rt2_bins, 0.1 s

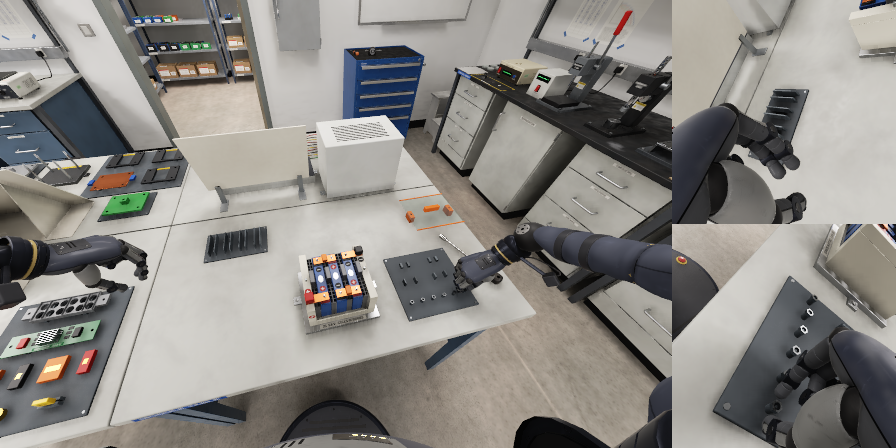R 442 -405 25, 0 0 -100, -17 98 0, 8, tips 15 31 124, 16 63 125, 6 43 74, -10 40 66, -22 39 60. L 392 400 243, -1 0 -100, -82 57 0, 19, tips 15 -30 124, 24 -64 125, 7 -64 125, -10 -40 66, -22 -39 60. Base. Camera 129 -4 677, 67 -4 -74, -5 -100 0

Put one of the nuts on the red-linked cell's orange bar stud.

0 128 128 128 128 128 128 251 128 124 130 128 133 130 128 128 132 128 128 130 128 127 130 128 128 128 128 128 128 204 128 128 128 128 128 128 128 128 128 128 128 128 128 128 128 128 128 128
